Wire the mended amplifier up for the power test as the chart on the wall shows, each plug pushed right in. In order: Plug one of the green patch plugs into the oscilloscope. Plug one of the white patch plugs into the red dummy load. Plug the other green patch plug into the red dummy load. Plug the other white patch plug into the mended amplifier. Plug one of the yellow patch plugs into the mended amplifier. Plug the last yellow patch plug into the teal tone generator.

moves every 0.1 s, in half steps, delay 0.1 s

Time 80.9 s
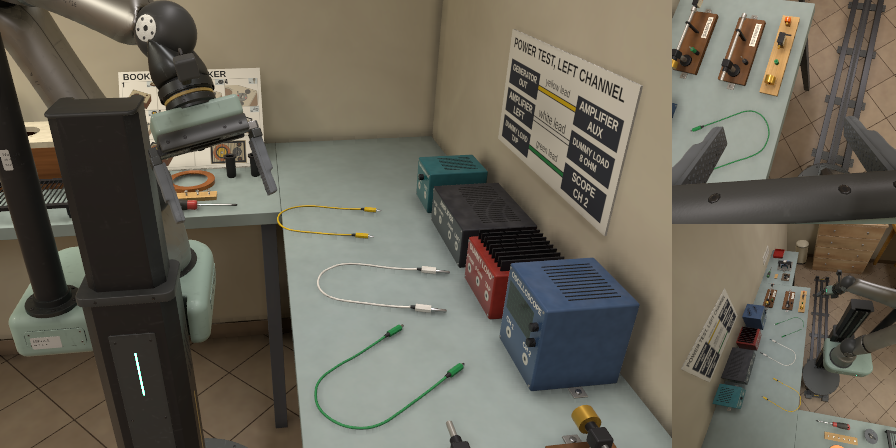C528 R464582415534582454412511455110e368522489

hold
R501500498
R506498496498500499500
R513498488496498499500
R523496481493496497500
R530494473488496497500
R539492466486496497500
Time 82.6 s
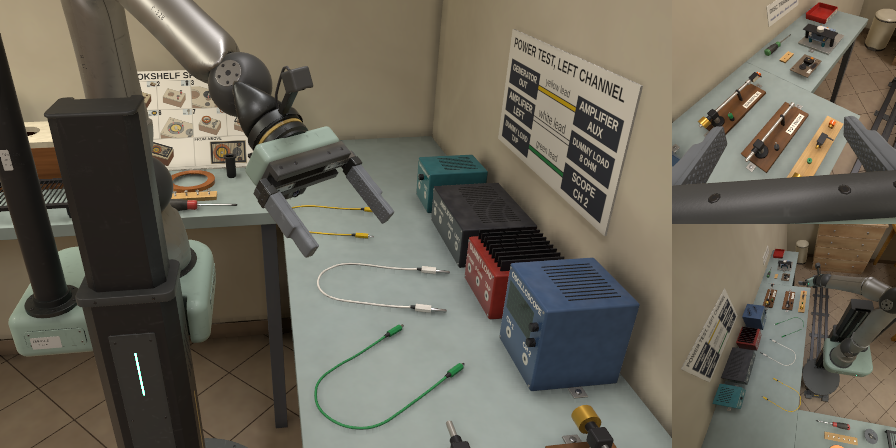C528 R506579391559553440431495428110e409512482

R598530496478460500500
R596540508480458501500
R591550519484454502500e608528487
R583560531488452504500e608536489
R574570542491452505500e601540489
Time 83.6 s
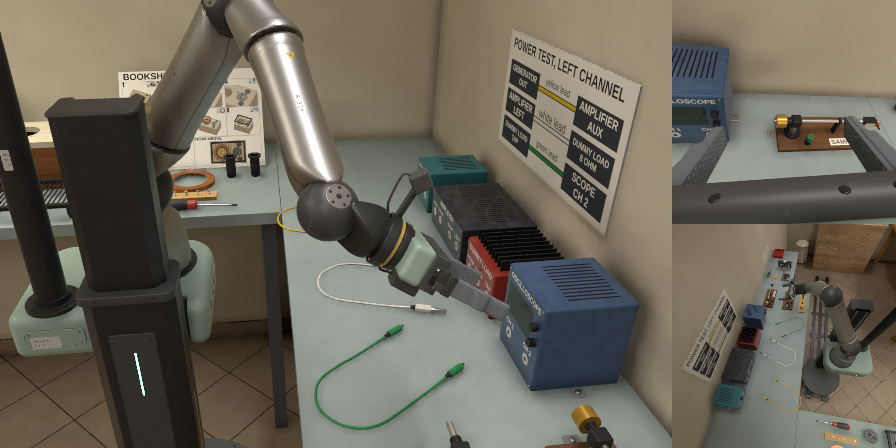C528 R548611406587549495509475403110e465530476

R502574561509458510500e563558493
R496568559511462511500e556556494
R489560554511466511500e549554496
R485554548512470509500e543550495
R484544541512472509500e536546495
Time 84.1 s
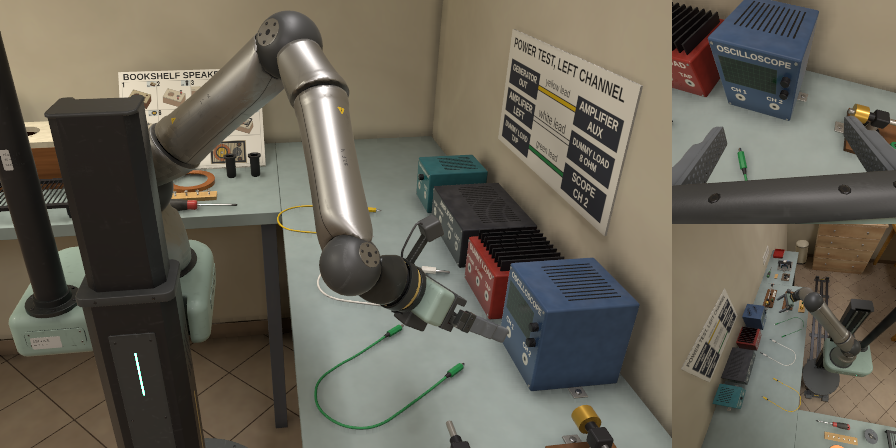C528 R548631423576556532546487412110e482546475

R482538534510476508500e529540497
R484530528508482507500e522534498
R487522521509486506500e518526498
R490514513507490505500e512518498
R494508509e506510500
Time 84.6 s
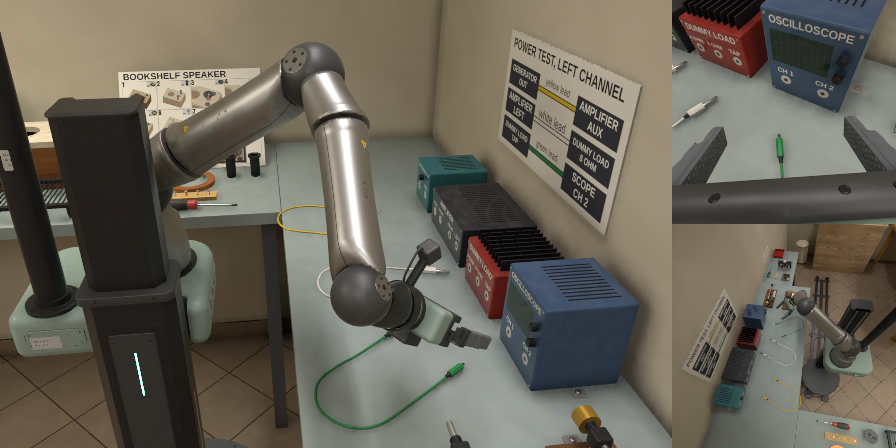C528 R544640432563558552564498423110e490556474

R499502504
hold
hold
R502514501500500500484
R501532503500500500460
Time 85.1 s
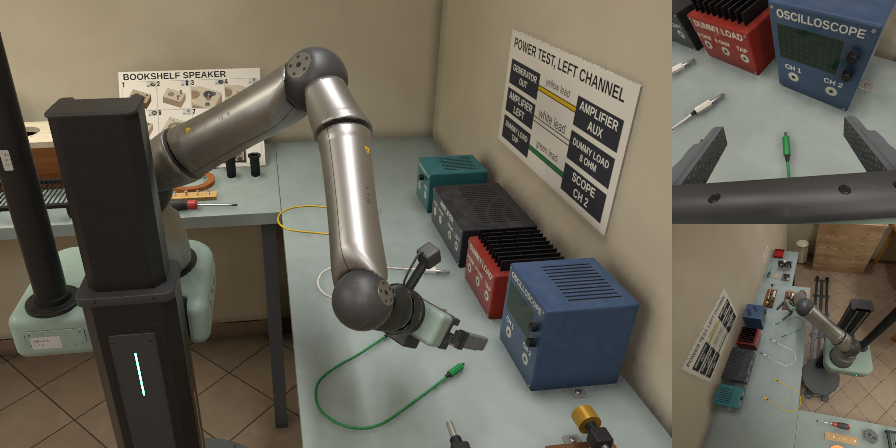C528 R543642433562558554566500424110e490557474

R502556505500498500460
R504572506501498498463
R505564504
R503540503
R499518502
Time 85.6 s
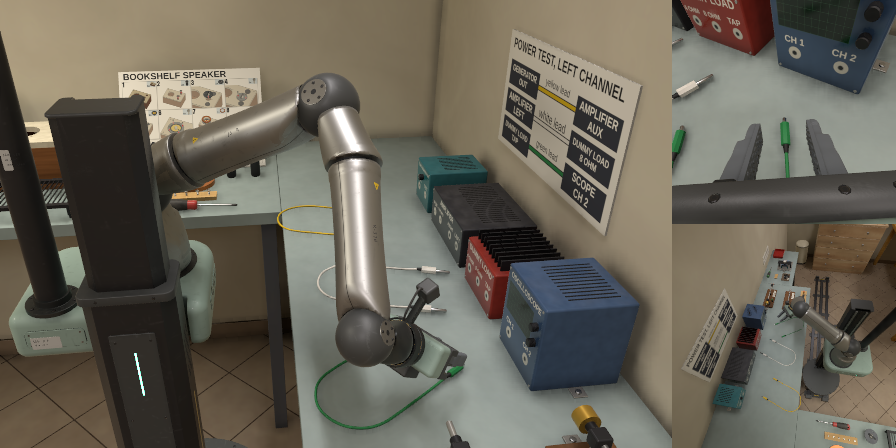C528 R544657434561557555566500425041e495566471

R500506500
hold
hold
R505508504500500500496
R510518508500500500487
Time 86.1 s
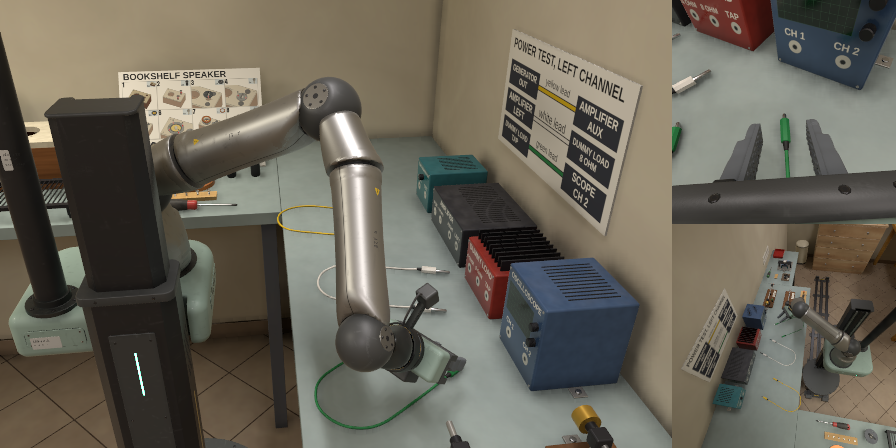C528 R544659434561557554566500425039e496568471

R516532515
R519540516
R516536513
R508526507
R503512503
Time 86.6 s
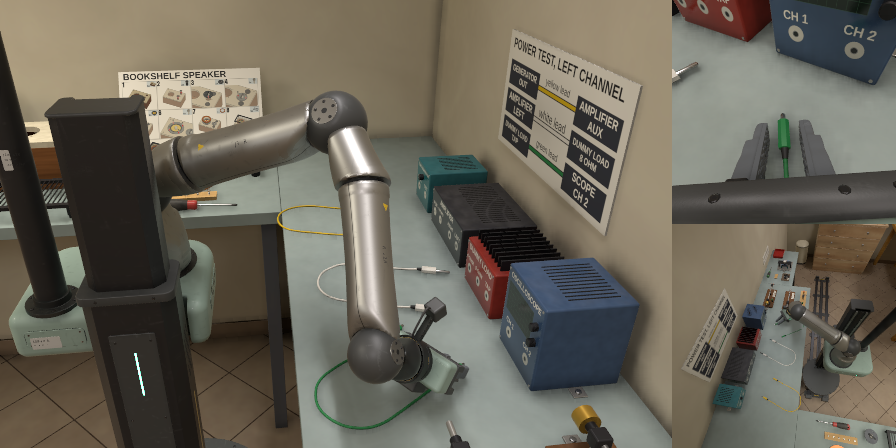C528 R548668438561557555566500425028e498573472

R500502500500500500497
R500500500
R500500500500500500476
hold
hold
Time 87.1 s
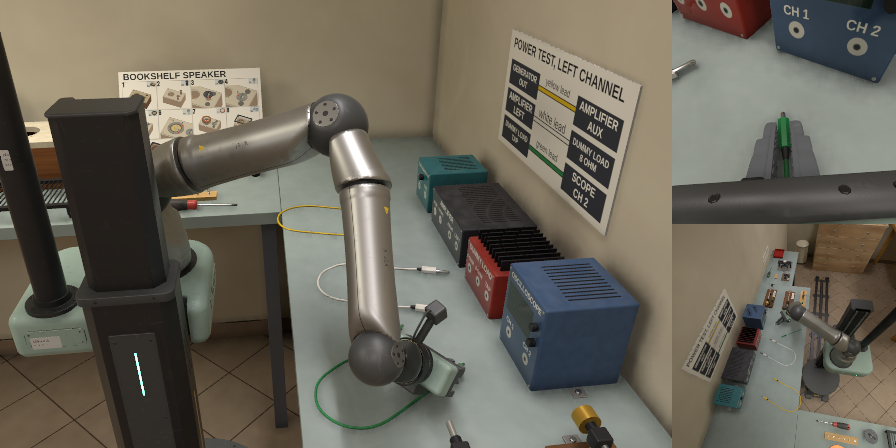C528 R548668438561557555566500425011e498574472

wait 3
R500488500
R503474499500502500500
R510466497500512500500
R517468496500520500500
R524478494500526500500
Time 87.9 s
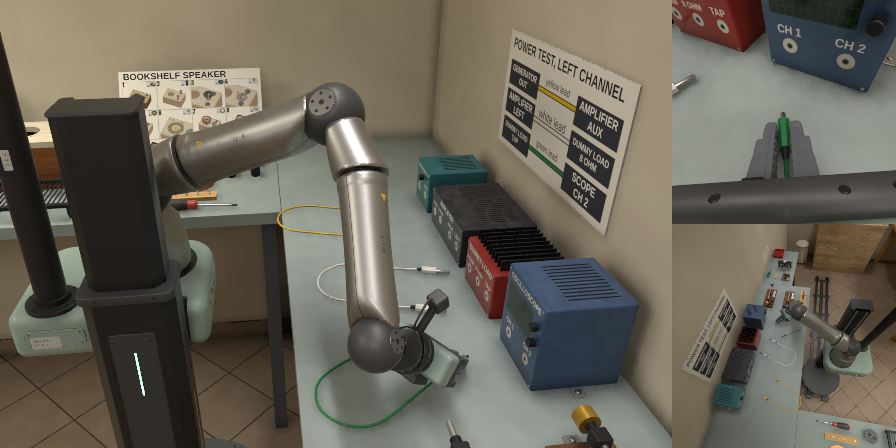C528 R549663437565557551562500421011e497570473

R528490490500532500500
R530498490500534500500
R527498491500532500500
R527498491500532500500
R525498491500534500500
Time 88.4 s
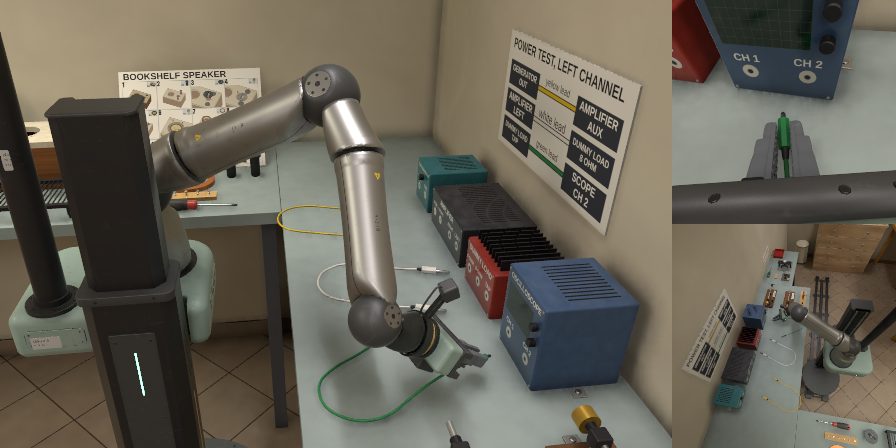C528 R557660435577557530536500407011e495565480

R524496493500530500500
R524498493497526501500
R526498495497518501500
R524498499500510500500
R515500500
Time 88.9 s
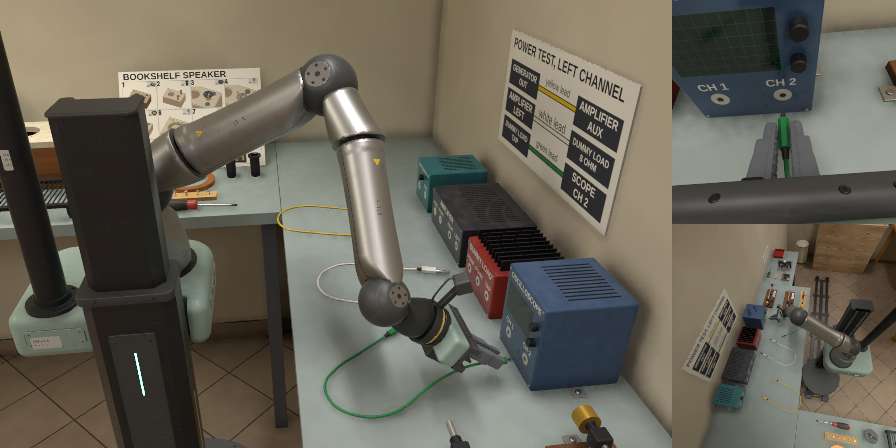C528 R564660434581558511513500401011e495562488

hold
hold
hold
R506498502
R514498503
R518500503
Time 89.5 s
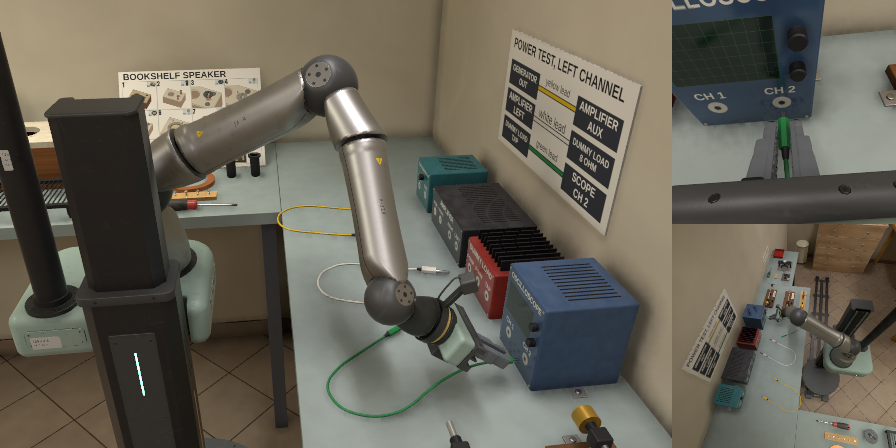C528 R566660434581557510512500401011e495563488

R516500502
R514500501
R514500501
R514500501
R519500501
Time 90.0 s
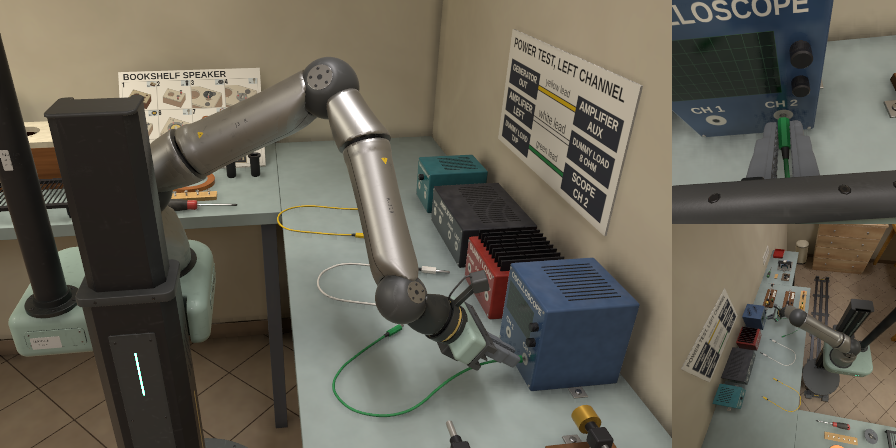C528 R570660434581558510513500401011e495564489

R521500502
R523500503
hold
hold
R511498500
R504498500
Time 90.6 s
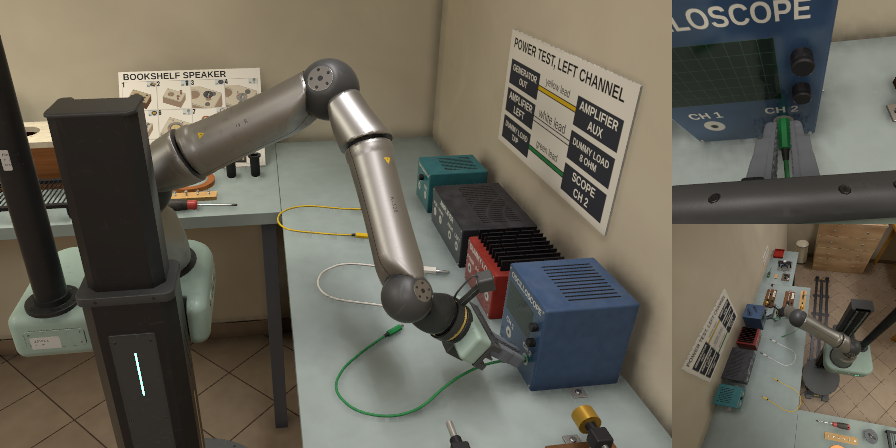C528 R572660435580559510513500401011e496565489

R500498500
R498498499
R496498499
hold
hold
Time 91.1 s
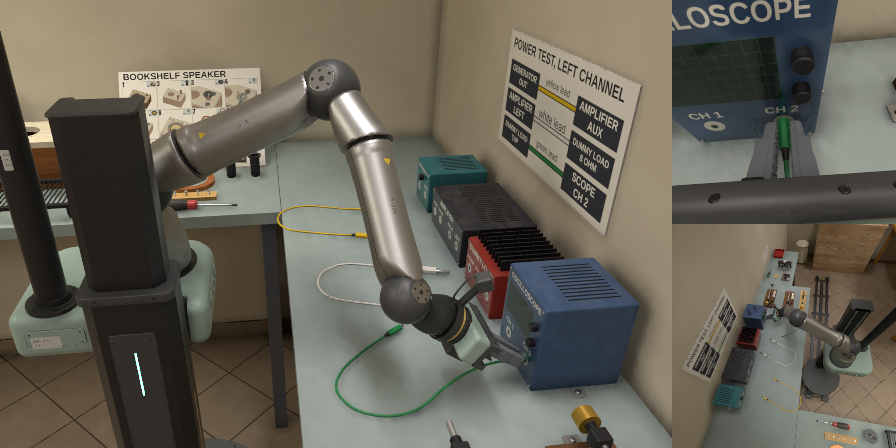C528 R572660435581557510513500401011e496565489

R496498499500500500515
hold
hold
hold
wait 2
R491494501
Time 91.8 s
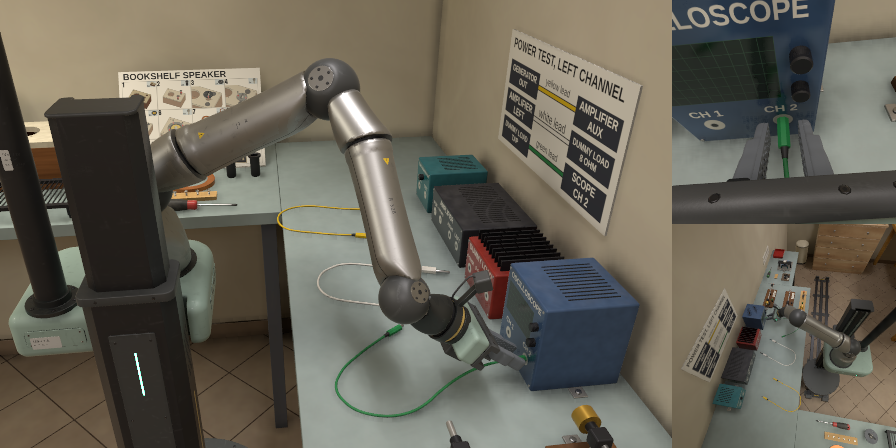C528 R571660434581557510512500401026e496564489

R478484500500500500507
R459472505
R446466517500504500500
R446476545500510500500
R450492573500514500503
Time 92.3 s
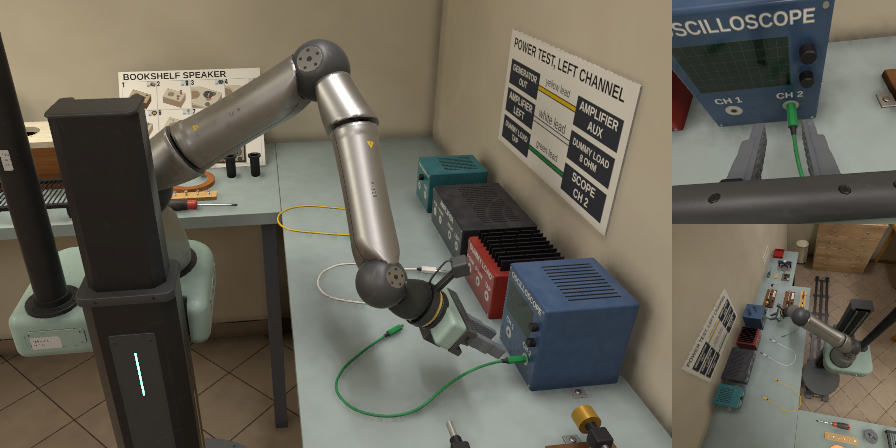C528 R561653437582557508510500400033e492557491

R452500584499516502500
R451502586499518502500
R453504587501518503500
R455502587501518503503
R453502587500518500500
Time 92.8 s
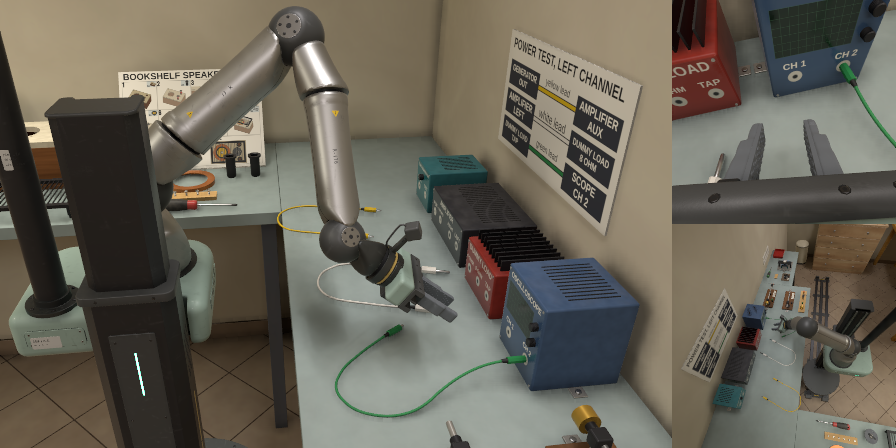C528 R547653460581558495494500400039e481547512

R453504587500516500500
R458510578499514502500e450492573
R464514563499514502500
R478520539
R491524516
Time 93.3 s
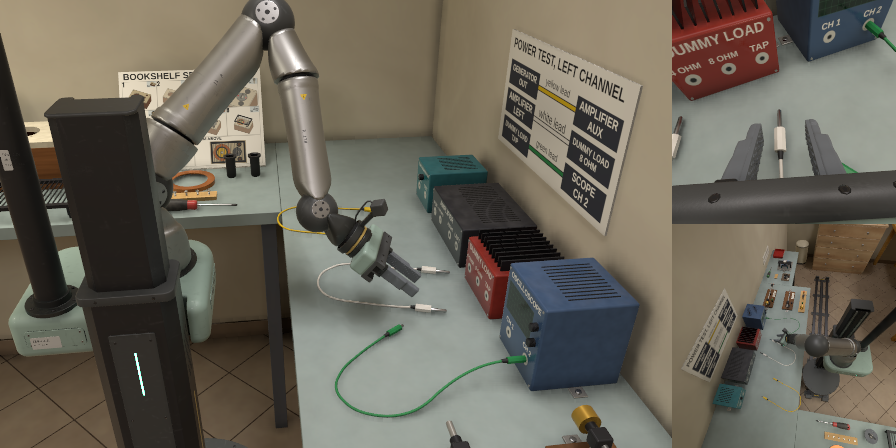C528 R535656481579559483480500402039e467545533

R499516502
hold
hold
hold
R507508498500502500497
R512520496
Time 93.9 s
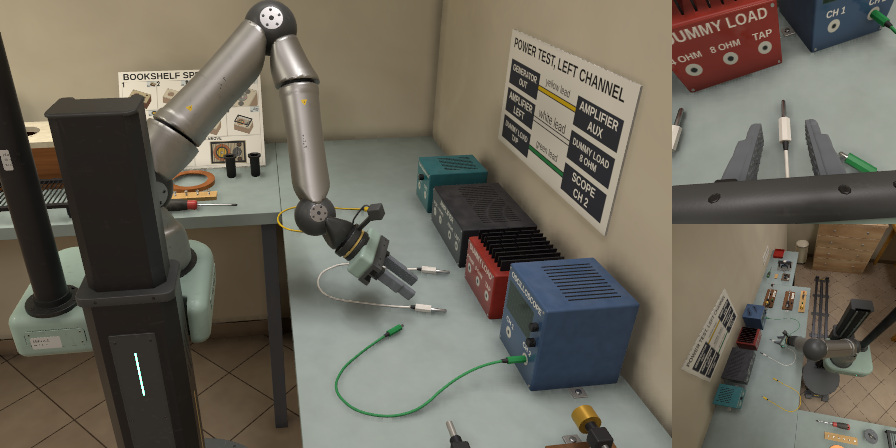C528 R535658482579559483479500402039e467548536

R519532495500500500493
R524538494500500500492
R517534494
R510524497
R504512500
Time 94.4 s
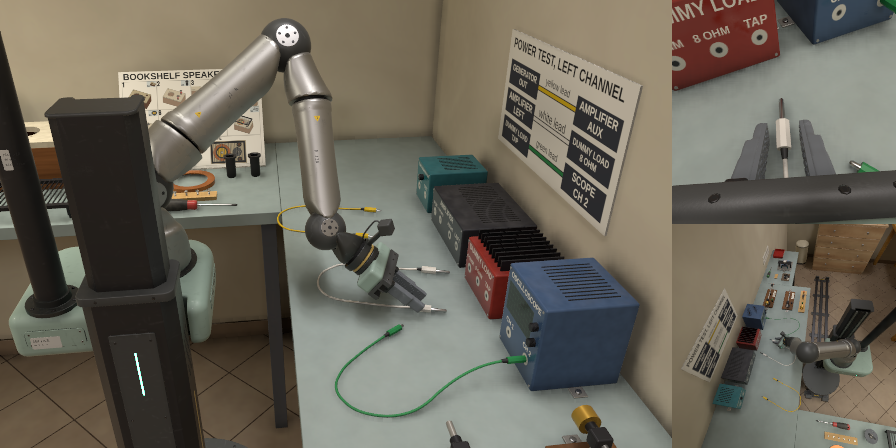C528 R540666480579559482478500402028e474557538

hold
hold
R498500499500500500472
hold
R500500500
